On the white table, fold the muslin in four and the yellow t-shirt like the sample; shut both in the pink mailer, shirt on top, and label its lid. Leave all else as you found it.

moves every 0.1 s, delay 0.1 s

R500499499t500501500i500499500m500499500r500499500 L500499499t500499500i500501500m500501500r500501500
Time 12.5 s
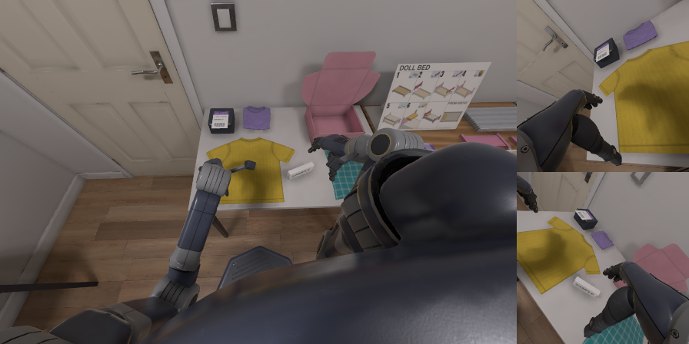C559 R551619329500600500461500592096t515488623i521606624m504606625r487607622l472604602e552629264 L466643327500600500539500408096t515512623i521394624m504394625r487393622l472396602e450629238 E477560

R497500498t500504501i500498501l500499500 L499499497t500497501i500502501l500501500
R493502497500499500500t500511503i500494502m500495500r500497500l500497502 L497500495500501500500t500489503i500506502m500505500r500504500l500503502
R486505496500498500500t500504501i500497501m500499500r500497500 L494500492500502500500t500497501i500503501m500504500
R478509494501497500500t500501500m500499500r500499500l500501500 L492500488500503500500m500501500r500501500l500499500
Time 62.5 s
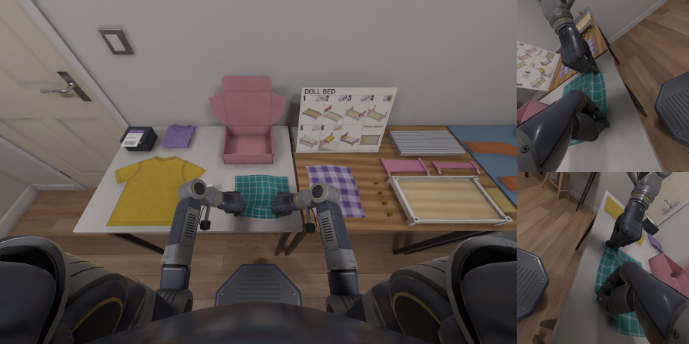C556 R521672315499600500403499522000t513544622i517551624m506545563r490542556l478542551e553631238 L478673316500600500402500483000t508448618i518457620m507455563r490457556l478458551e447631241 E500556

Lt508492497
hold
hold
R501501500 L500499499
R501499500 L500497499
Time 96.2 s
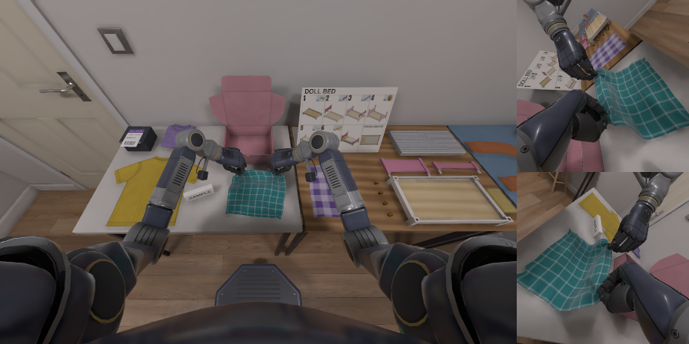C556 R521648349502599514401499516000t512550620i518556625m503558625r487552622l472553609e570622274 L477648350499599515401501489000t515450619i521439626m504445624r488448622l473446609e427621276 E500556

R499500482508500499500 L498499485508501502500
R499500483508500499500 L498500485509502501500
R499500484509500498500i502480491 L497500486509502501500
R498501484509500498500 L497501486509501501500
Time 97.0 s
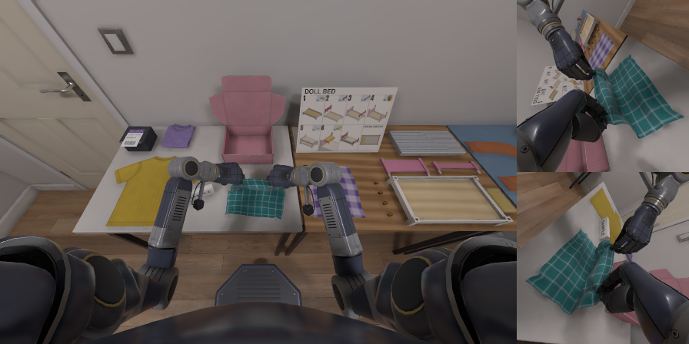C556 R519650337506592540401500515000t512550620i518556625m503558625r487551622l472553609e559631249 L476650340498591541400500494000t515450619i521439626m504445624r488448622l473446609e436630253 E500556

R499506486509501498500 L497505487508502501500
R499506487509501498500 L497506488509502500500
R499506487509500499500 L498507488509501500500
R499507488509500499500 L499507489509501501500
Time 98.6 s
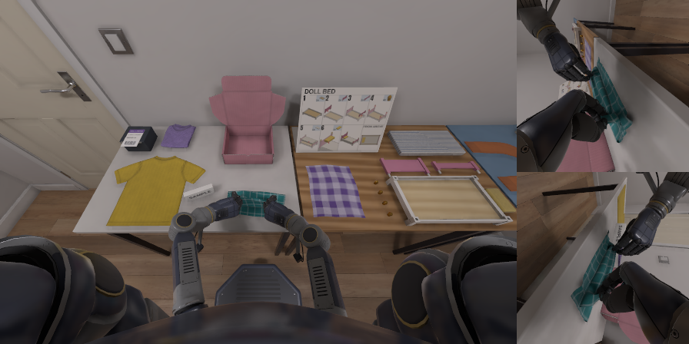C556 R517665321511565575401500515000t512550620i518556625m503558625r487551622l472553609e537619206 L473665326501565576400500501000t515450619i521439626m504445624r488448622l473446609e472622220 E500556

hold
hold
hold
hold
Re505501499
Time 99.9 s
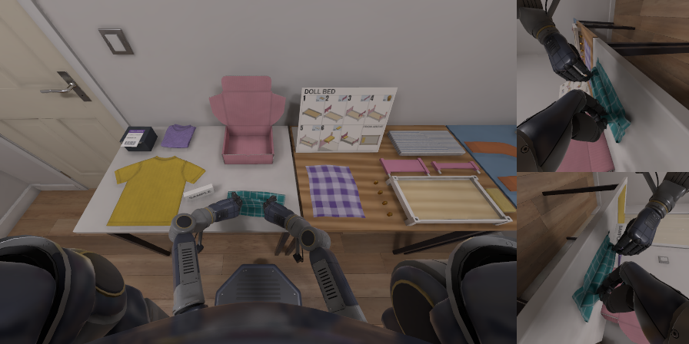C556 R517666321511565575401500515000t512550620i518556625m503558625r487551622l472553609e553621207 L473666326501564577400500501000t515450619i521439626m504445624r488448622l473446609e472622220 E500556

Re520501504
R500499499e519501505
Re519500505
Re518500506
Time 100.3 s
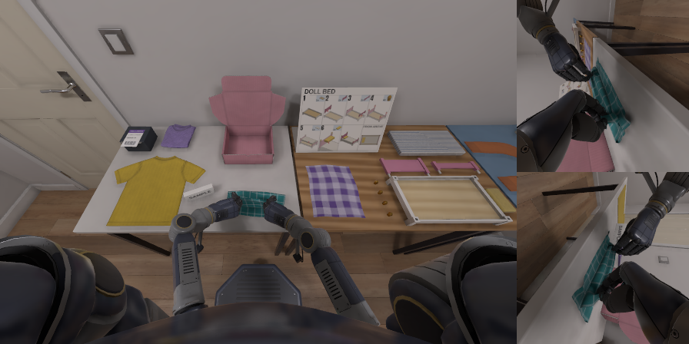C556 R517666321511565575401500515000t512550620i518556625m503558625r487551622l472553609e562621209 L473666326501564577400500501000t515450619i521439626m504445624r488448622l473446609e472622220 E500556

Re517500506
Re517499506
R500500500501501500500e516499507
R500498502e511500506 L500497502
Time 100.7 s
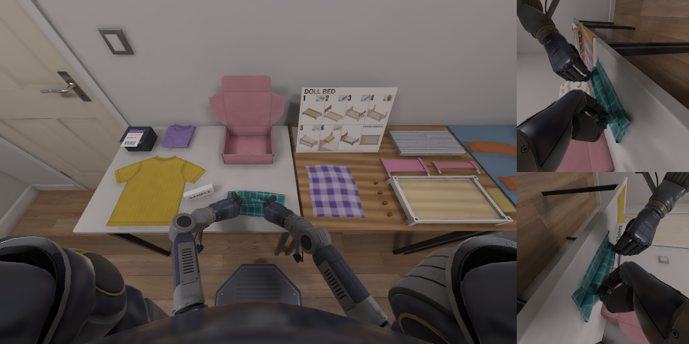C556 R517666321511565575401500515000t512550620i518556625m503558625r487551622l472553609e570621212 L473666326501564577400500501000t515450619i521439626m504445624r488448622l473446609e472622220 E500556

R501496504502500500500 L500495505501501500500
R501492508503499500500 L500493509502502499500
R501491512504499500500 L500491512503502498500
R501490513505499500500 L500490512503503498500
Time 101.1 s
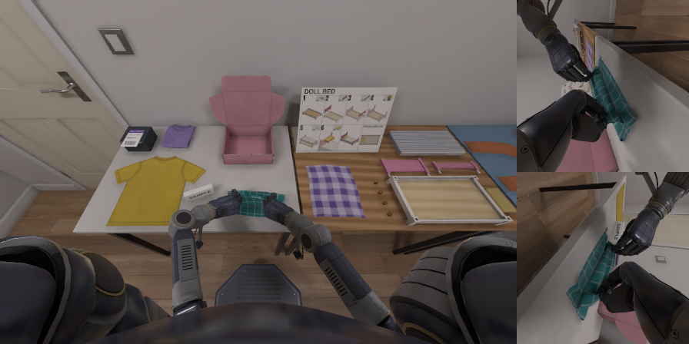C556 R517663325511562578401499515000t512550620i518556625m503558625r487551622l472553609e573622215 L473663329503563578400501503000t515450619i521439626m504445624r488448622l473446609e470624221 E500556

R502491512505498500500 L500491511504503498500
R502492510505498501500 L500492509504503498500
R501493507506499501500 L500493508504503498500
R501495504506499500500 L499495506504503498500
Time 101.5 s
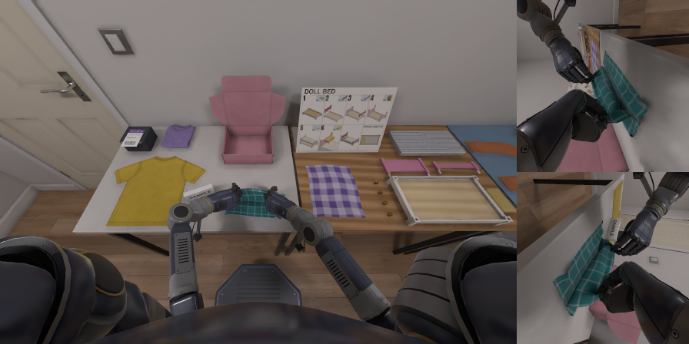C556 R518660330508556582401497512000t512550620i518556625m503558625r487551622l472553609e575623218 L474660334508558581400504508000t515450619i521439626m504445624r488448622l473446609e466626225 E500556

R501497503505498500500 L499496503504503498500
R500498501506498500500 L499497502504503498500
R500500499507499500500 L499499500504502498500
R500502496507499500500 L499501498505502498500
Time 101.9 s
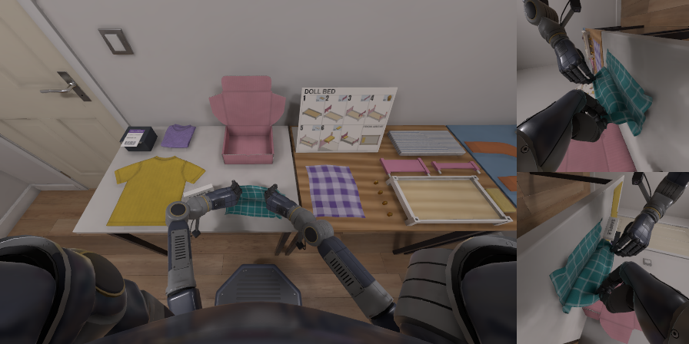C556 R518658331506549587400496509000t512550620i518556625m503558625r487551622l472553609e579622220 L474658336514553583401506513000t515450619i521439626m504445624r488448622l473446609e463627227 E500556

R499503494507499500500 L499503495505503498500
R499505492508499499500 L498505492505503498500
R499507490508499499500 L498507490506502499500
R499508487507499499500 L499508488506502499500
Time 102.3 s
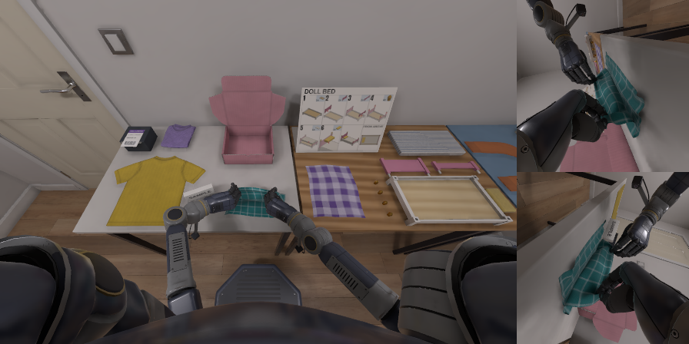C556 R517660329505539592400496507000t512550620i518556625m503558625r487551622l472553609e586619223 L473660334518546587402508517000t515450619i521439626m504445624r488448622l473446609e464627227 E500556

R499507487507499499500 L499508487505502499500
R499506490505499500500 L498507489503502499500e493499491
R499504493503500500500 L498505493e477502487
R499502496 L498501498501501500500e480502491
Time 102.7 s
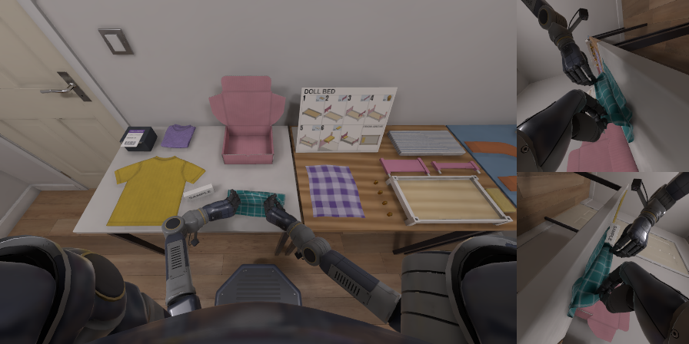C556 R517663325504531595400496505000t512550620i518556625m503558625r487551622l472553609e591617225 L473663330522541589402508520000t515450619i521439626m504445624r488448622l473446609e465626224 E500556

Le492501497
hold
hold
R500500498 L500500498
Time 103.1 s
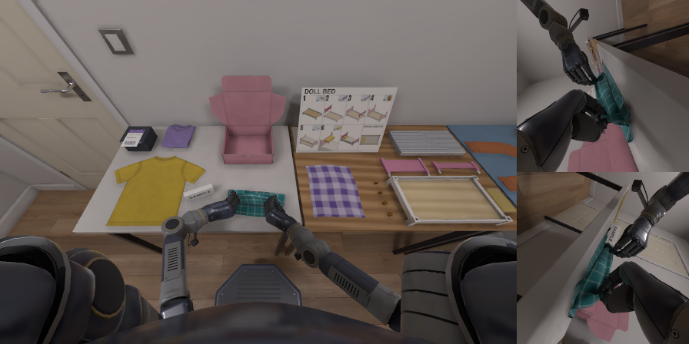C556 R517663324504531595400496506000t512550620i518556625m503558625r487551622l472553609e591617224 L473663329522540589402508521000t515450619i521439626m504445624r488448622l473446609e460626222 E500556

R499500496 L500500496e494499494
R499501493 L500500493e484498488
R500501492 L501501491e476497484
R500501492 L501502490500499499500e470496483
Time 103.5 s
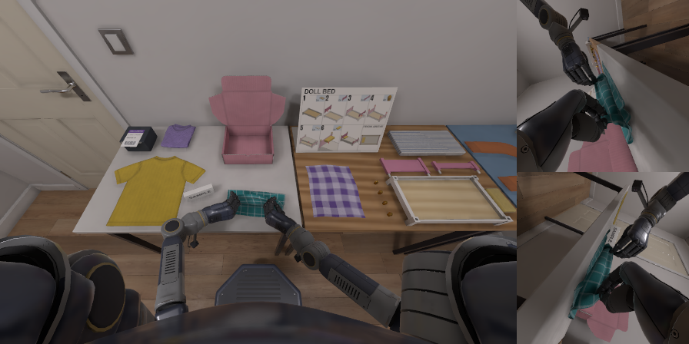C556 R517663323504531595400497506000t512550620i518556625m503558625r487551622l472553609e591616223 L473663328522540589402508520000t515450619i521439626m504445624r488448622l473446609e457626219 E500556

R499501493 L500501492e464495485
R499501493500499500500 L499500495e465495491
R499502493 Le480497496
R500502493
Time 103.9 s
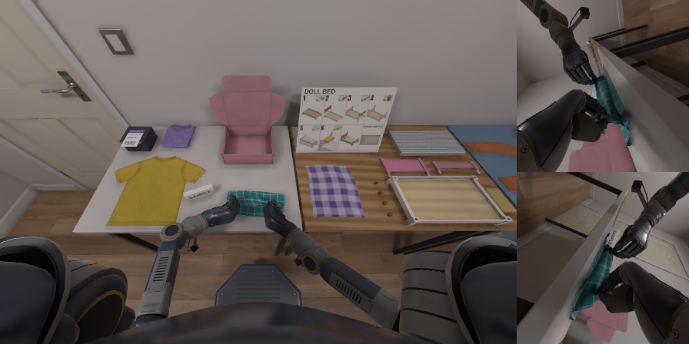C556 R517664320504531595400497505000t512550620i518556625m503558625r487551622l472553609e592615222 L473664325522540589402509520000t515450619i521439626m504445624r488448622l473446609e443624214 E500556

L500500499
hold
hold
hold
Rt507522487i501480491 Lt504480488i499522491
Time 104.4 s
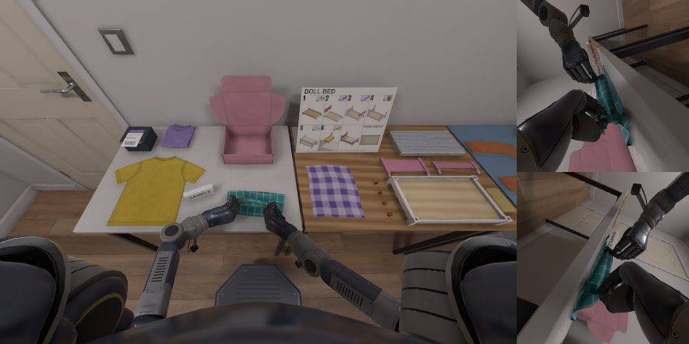C556 R517665318504531595400497505000t512550620i518556625m503558625r487551622l472553609e593615222 L473664325522540589402509520000t515450619i521439626m504445624r488448622l473446609e441624213 E500556

Rt505511494i501486494m502493497r500503500l500503500 Lt502490496i500515495m501503499r500498500l500498500
Rt503494501i500497498m501498499r500506500l500506500 Lt501507503i500507498m500499501r500495500l500495500
Rt501486504i498503500m501501500r500507500l500506500 Lt500514505i500503500m500496502r500494500l500494500
Rt502484504l500505500 Lt499516504i499503499
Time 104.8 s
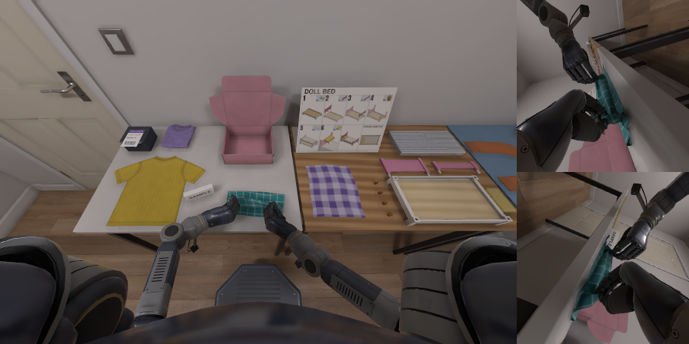C556 R517665318504531595400497505000t513547621i521556625m504557625r487555621l472557609e593615222 L473664325522540589402509520000t516453621i522440626m504444625r488444622l473442609e441624213 E500556

Rt502487503i500502500 Lt499513503
R499500499i500504500m500504500r500504500l500504500 Lt500507501i500496500m500496500r500496500l500496500
Rt500498500 Lt500503500
Lt500500499
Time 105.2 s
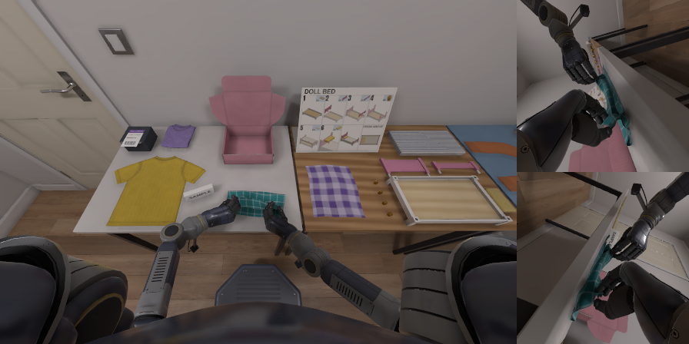C556 R516665318504531595400497505013t515532625i521560625m504560625r487560621l472562609e593615222 L473664325522540589402509520013t515468625i521440625m504440625r488440622l473437609e441624213 E500556

hold
Rt500497500i500503500m500503500r500503500l500503500 Lt500503500i500497500m500497500r500497500l500497500
hold
hold
Lt500501500
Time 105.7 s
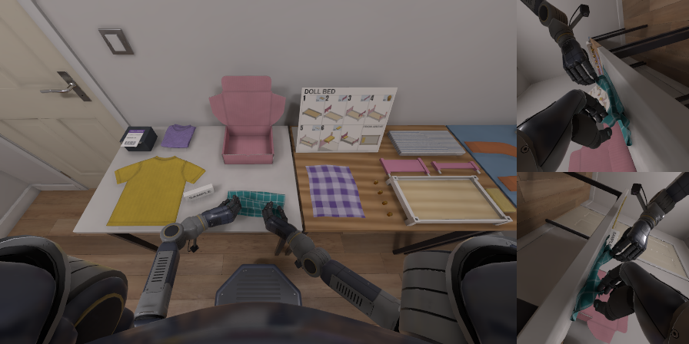C556 R516665318504531595400497505019t515530624i521563625m504564625r487564622l472566609e593615222 L473664325522540589402509520019t515470624i521437625m504436625r488436622l472434609e441624213 E500556

Rt500497500i500503500m500503500r500504500l500504500 Lt500503500i500497500m500497500r500497500l500497500
hold
hold
hold
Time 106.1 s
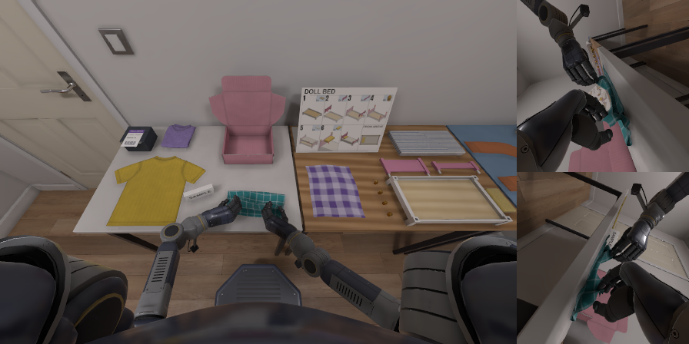C556 R516665318504531595400497505025t515527624i521567625m504567625r487568622l472570609e593615222 L473664325522540589402509520025t515473624i521433625m504433625r488433622l472431609e441624213 E500556

Rt500496500i500504500m500503500r500503500l501503500 Lt500504500i500497500m500497500r500496500l500497500
hold
Rl500502500 Li500497500l500497500
Rt500499500
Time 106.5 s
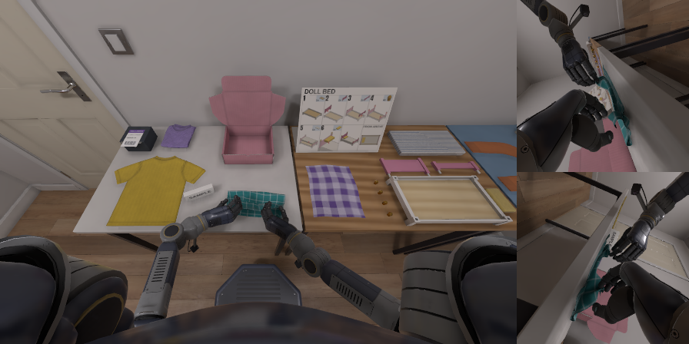C556 R516665318504531595400497505032t515523624i521570625m504570625r487571622l473573609e593615222 L473664325522540589402509520032t515477624i521430626m504430625r488429622l472428609e441624213 E500556

hold
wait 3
R500497498499500500500 L500497499499500501500
R500494496497501500500 L500493499497500501500
R500490494494501500500 L500489498495499501500
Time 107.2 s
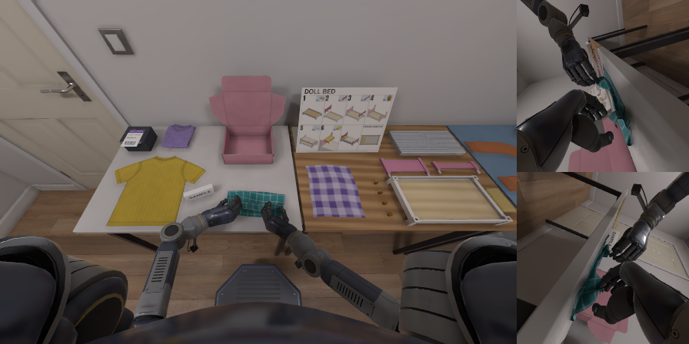C556 R516664318504532595400497505032t515523624i521571625m504570625r487571622l472573609e593615221 L473663325521541589402508520032t515477624i521430626m504430625r488429622l472427609e441624213 E500556

R500487493492501501500t500501500r500498500l500498500 L500485498493498501500t500499500i500501500r500501500
R499485495489501501500i500499500r500499500l501500500 L501485498490498502500
R499486499487502501500i500501500r500498500l500498500 L501486500489498502500t500498500m500501500l500501500
R499486503487501500500t500505499i500498500m500499500r500496500l500496500e451507474 L500488502489497503500t500499500r500501500
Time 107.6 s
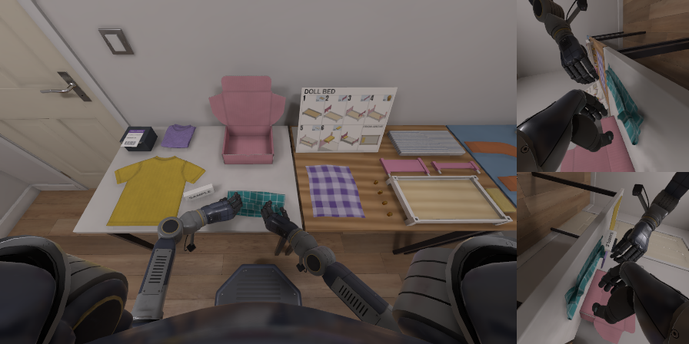C556 R516659316505545589400496508031t515524624i521570625m504570625r487570622l473572609e586614212 L473658324518553583402508516031t515476624i521430626m504430625r488430622l472427609e440623213 E500556

R500487506488501500500t500501500r500499500l500499500e454510486 L500490503489496503500i500501500r500501500l500502500
R501489509487501500500t500504500e463512500 L500491504489496503500r500501500
R502491510486501501500t500500501i500498500m500498500l500501500e472514511 L500492505489496503500r500502500l500502500
R502492511486501501500t500504500i500498500m500499500e479515519 L500493506489496504500t501495499i500503499m500502499r500501500
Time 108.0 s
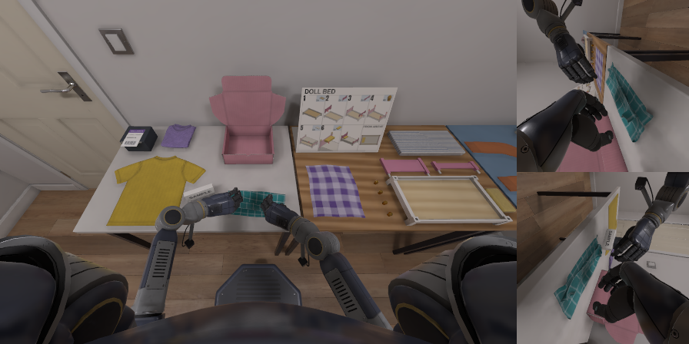C556 R517654318507561579401498510027t515527624i521569625m504569625r487568622l473570609e568618205 L473654326511566574401505509029t515475624i521431625m504431625r488431622l472429609e440625217 E500556

R502494511487501500500t500499500m500498500r500499500l500499500e484516524 L500494506488497504500t500498500i500502500m500502500r500501500
R501495511487501500500t500499500 L500495506488497503500t500496499i500503499r500501500
R501496510487501500500t500499500i500501500m500501500r500498500l500499500 L500496507489496503500t500500501i500501500m500501500l500501500
R501497509487501501500i500499500m500499500l500499500 L500497507489497503500t500496500i500501500r500501500
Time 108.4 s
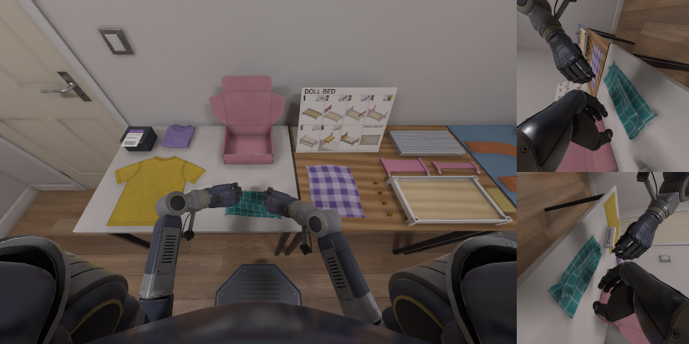C556 R517652323507576565401500512025t515527624i521567625m504567625r487568622l472570609e560625215 L472652328503579562400501504024t515472624i521434625m504433625r488432622l472430609e443628226 E500556

R500498509486500501500i500501500m500501500l500499500 L500498507488499501500t500500501m500501500r500501500l500502500
R500499509486500501500t500505499i500498500m500499500l500499500 L499499507488499500500t500496499i500501500m500502500r500501500
R500499510487500502500t500501500m500498500r500499500l500498500 L499500508488499500500t500501500i500499500m501500500r500502500
R500499510487500502500t500505499m500499500l500499500 L500500508488500500500i500501500m500501500
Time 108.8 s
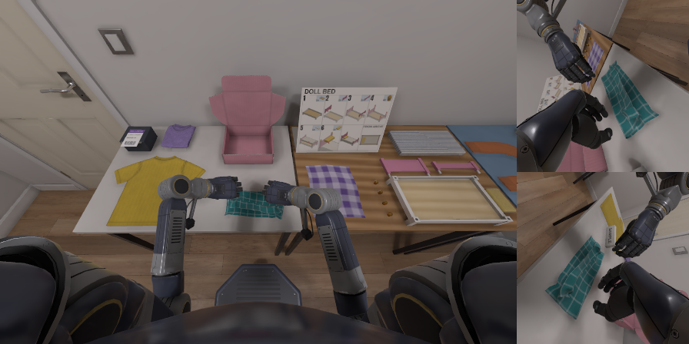C556 R517652326506588548401501512022t515529624i521566625m504567625r487566622l472569609e556629229 L472652331500588547400500501020t515470624i521435625m504434625r488433622l472432609e447631238 E500556

R500500509487500501500t500499500i500499500m500498500l500499500 L500500508488500500500i500499500m500499500l500501500
R500500508489500501500t500503500i500498500m500499500 L500500508489500501500t500496499i500501500m500501500
R501500507491500501500t500498501i500499500 L499501507491500501500t500500501m500501500
R501501505493500501500t500503500i500498500 L500500505494500500500t500497500
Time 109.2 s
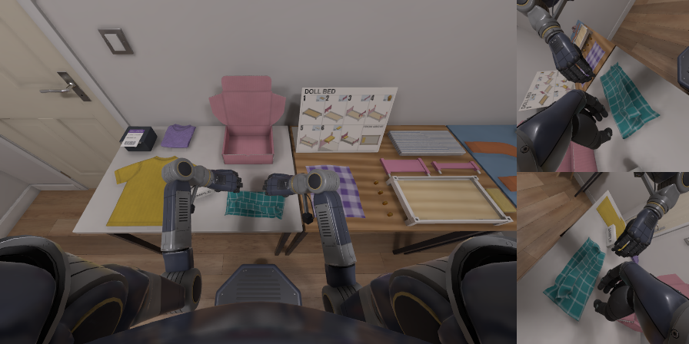C556 R517653330504595532401500512019t515531624i521564625m504565625r487566622l472567609e552631243 L472653334500595531400499501020t515469624i521435625m504434625r488435622l472433609e451631251 E500556

R500501502496500501500t500498500i501500500 L500500502496500500500t501493498i500504499m500502499
R500500500i500501500 Lt500501500i500501500m500501500
R500499499499500500500i500501500
L500499499i500498501m500499501
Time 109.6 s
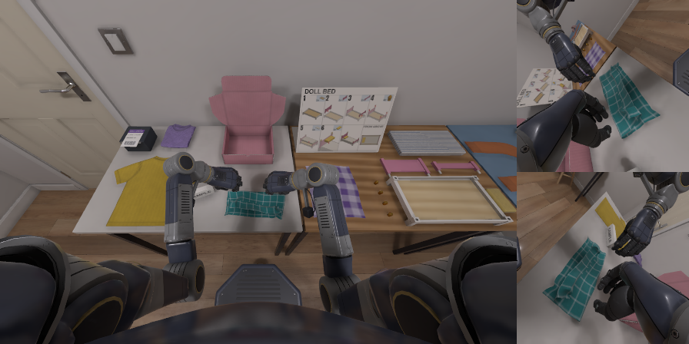C556 R517653331503596526401500512020t515530624i521564625m504565625r487566622l472567609e551631248 L472653335499597526400499501016t515467624i521437625m504436625r488435622l472433610e452630256 E500556

hold
Lt500501500
R499501499 L501501500
R499502499 L501502500
R499504499 L502504500
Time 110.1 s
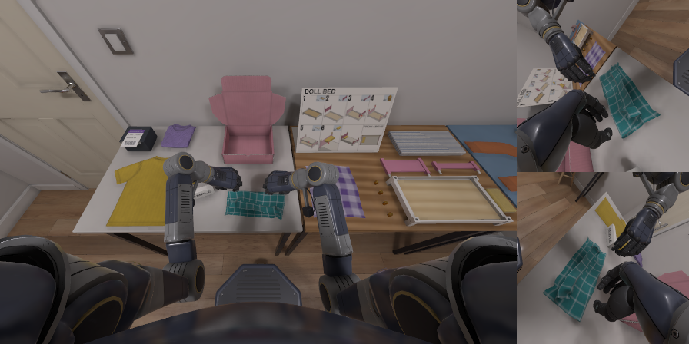C556 R517653331503597526401500512021t515529624i521564625m504565625r487566622l472567609e551631248 L472653335499597526400499501020t515471624i521435625m504435626r488435622l472433610e452630256 E500556

R499506499 L503506500
R498509499 L503509500
R498511500501500500500 L503511501500500499500
R498513499 L504512501
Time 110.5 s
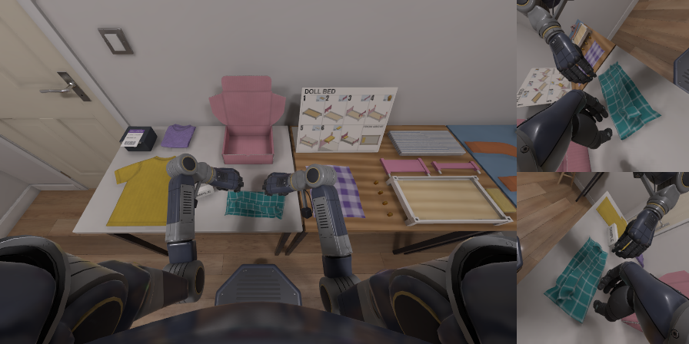C556 R517656331503597525401500512021t515529624i521564625m504565625r487566622l472567609e551631247 L473656336499597526400499501020t515471624i521435625m504435626r488435622l472433610e452630255 E500556

R498514499 L503514501
R498515499 L502515500
R499516499 L502515500
R500517499 L501516499
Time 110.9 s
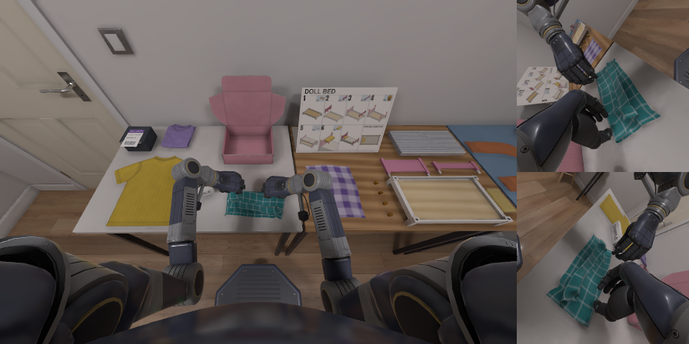C556 R516663331503597526401500512021t515529624i521564625m504565625r487566622l472567609e552631245 L474663336500597525400500501020t515471624i521435625m504435626r488435622l472433610e452630254 E500556

R500516498 L500517497
R500511493 L500511494
R500504488 L500504490
R500499485 L500499485
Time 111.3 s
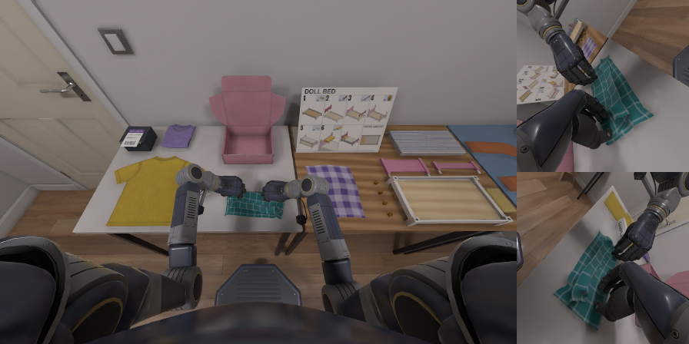C556 R516669330503597526401500512021t515529624i521564625m504565625r487566622l472567609e552631243 L474669335500597525400500501020t515471624i521435625m504435626r488435622l472433610e451631252 E500556

R500496484 L500497483
R500493484 L500493484
R500492485 L500491485
R499493485 L500493485
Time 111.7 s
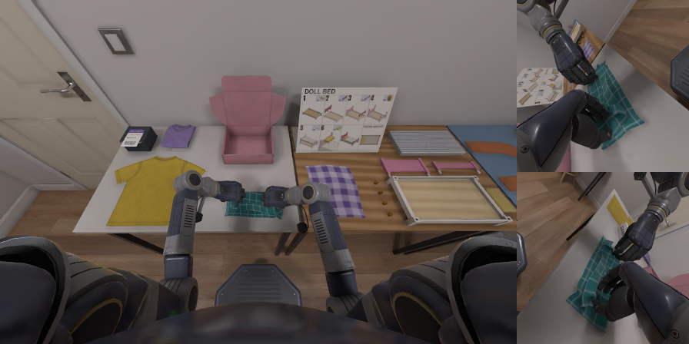C556 R516668323503596526401500512021t515529624i521564625m504565625r487566622l472567609e554631237 L474668329500597526400500501020t515471624i521435625m504435626r488435622l472433610e449631246 E500556

R499494484 L500495484
R500497483 L500497483
R500500483 L500500483
R500502484 L500502483
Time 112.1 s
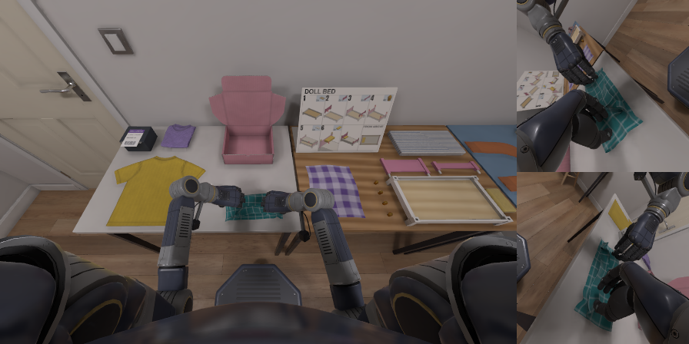C556 R515666317503596526401500512021t515529624i521564625m504565625r487566622l472567609e555630231 L474666322500597526400500501020t515471624i521435625m504435626r488435622l472433610e447631239 E500556

R500504484 L500503484
R500506484 L500506485
R500508485 L500508485
R500506484 L500506484
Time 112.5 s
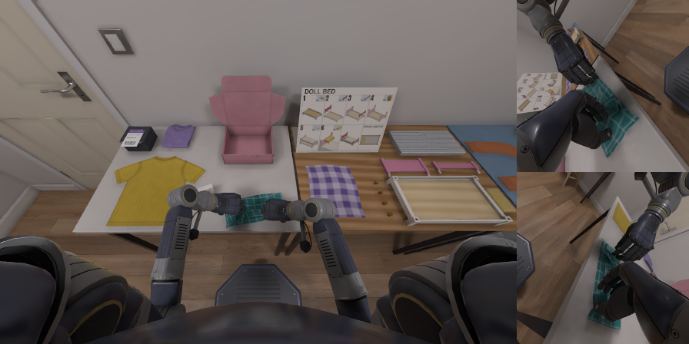C556 R515668310503596526401500512021t515529624i521564625m504565625r487566622l472567609e557628224 L474667316500597526400500501020t515471624i521435625m504435626r488435622l472433610e445630232 E500556

R499502484 L500502484
R500496487 L500496487
R500490491 L500490491
R500485495 L499485495
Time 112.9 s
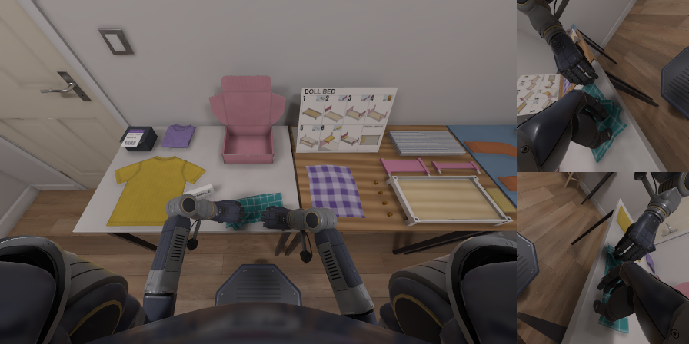C556 R515669304503596526401500512021t515529624i521564625m504565625r487566622l472567609e559626218 L474668310500597526400500501020t515471624i521435625m504435626r488435622l472433610e442628226 E500556

R500484498 L499483498
R500484500 L500483500
R500484502 L500485501
R501486502 L500486502
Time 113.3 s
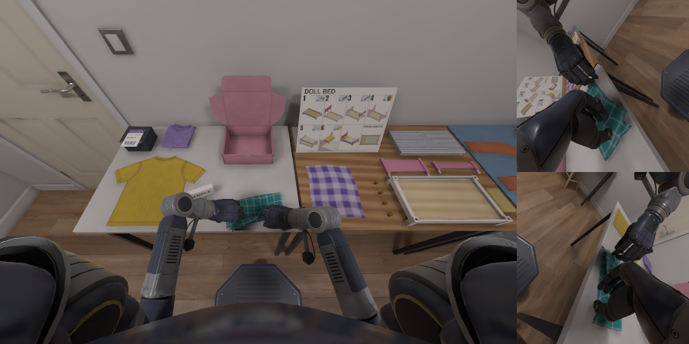C556 R515662303503596526401500512021t515529624i521564625m504565625r487566622l472567609e559626218 L474662309500597526400500501020t515471624i521435625m504435626r488435622l472433610e442629226 E500556

R501488503 L500487503
R500490503 L500490503
R500492503 L500492503
R500494502 L500494502
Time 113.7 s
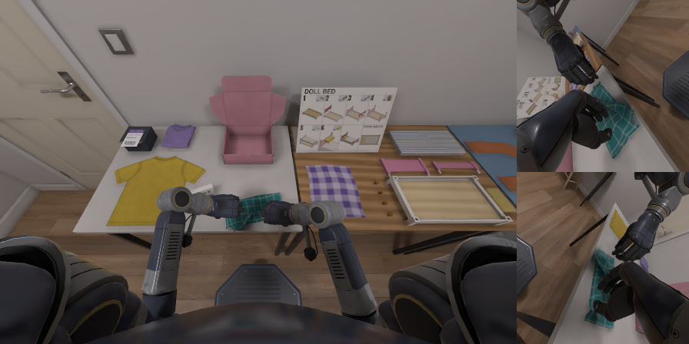C556 R515657304503596526401500512021t515529624i521564625m504565625r487566622l472567609e558627221 L474656310500597526400500501020t515471624i521435625m504435626r488435622l472433609e444629229 E500556

R500496501 L500496501
R500498500
hold
hold
